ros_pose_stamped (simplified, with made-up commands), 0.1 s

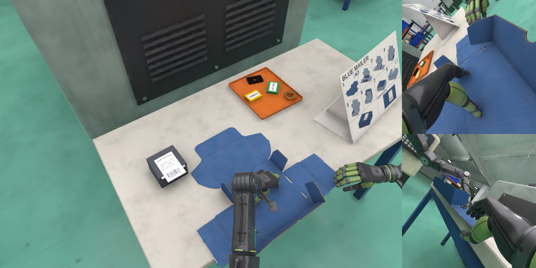R 432 -257 12, 37 65 -66, 32 58 75, 45, tips 15 17 124, 21 77 125, 4 77 125, -12 77 122, -27 79 109. L 560 -4 14, 3 -3 -100, -12 99 -3, 96, tips 14 12 123, 21 -102 125, 3 -108 124, -13 -107 122, -28 -105 102. Base. Camera 223 414 989, 56 -29 -77, -52 -85 -6
right_pose: {position: {x: 0.4320, y: -0.2571, z: 0.0116}, orientation: {x: 0.231, y: 0.882, z: 0.397, w: 0.107}}
right_gripper: {position: 0.0449}
right_thumb: {thumb_x: 0.0153, thumb_y: 0.0172, thumb_z: 0.1244}
right_index: {index_x: 0.0210, index_y: 0.0771, index_z: 0.1255}
right_middle: {middle_x: 0.0040, middle_y: 0.0771, middle_z: 0.1252}
right_ring: {ring_x: -0.0124, ring_y: 0.0772, ring_z: 0.1219}
right_little: {little_x: -0.0274, little_y: 0.0790, little_z: 0.1094}
left_pose: {position: {x: 0.5596, y: -0.0040, z: 0.0139}, orientation: {x: -0.060, y: 0.998, z: -0.013, w: 0.012}}
left_gripper: {position: 0.0960}
left_thumb: {thumb_x: 0.0136, thumb_y: 0.0116, thumb_z: 0.1227}
left_index: {index_x: 0.0207, index_y: -0.1020, index_z: 0.1254}
left_middle: {middle_x: 0.0034, middle_y: -0.1075, middle_z: 0.1240}
left_ring: {ring_x: -0.0125, ring_y: -0.1069, ring_z: 0.1216}
left_little: {little_x: -0.0278, little_y: -0.1047, little_z: 0.1020}
base: {forward: 0.0000, left: 0.0000, turn_left: 0.000}

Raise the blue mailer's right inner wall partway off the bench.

right_pose: {position: {x: 0.4321, y: -0.2571, z: 0.0075}, orientation: {x: 0.230, y: 0.883, z: 0.396, w: 0.106}}
right_thumb: {thumb_x: 0.0156, thumb_y: 0.0176, thumb_z: 0.1245}
right_ring: {ring_x: -0.0124, ring_y: 0.0778, ring_z: 0.1218}
right_little: {little_x: -0.0273, little_y: 0.0791, little_z: 0.1094}
left_pose: {position: {x: 0.5583, y: -0.0004, z: 0.0017}, orientation: {x: -0.062, y: 0.998, z: -0.004, w: 0.005}}
left_thumb: {thumb_x: 0.0146, thumb_y: 0.0105, thumb_z: 0.1231}
left_index: {index_x: 0.0210, index_y: -0.1043, index_z: 0.1248}
left_middle: {middle_x: 0.0036, middle_y: -0.1056, middle_z: 0.1252}
left_ring: {ring_x: -0.0125, ring_y: -0.1073, ring_z: 0.1217}
left_little: {little_x: -0.0277, little_y: -0.1048, little_z: 0.1021}
base: {forward: 0.0001, left: 0.0000, turn_left: 0.000}
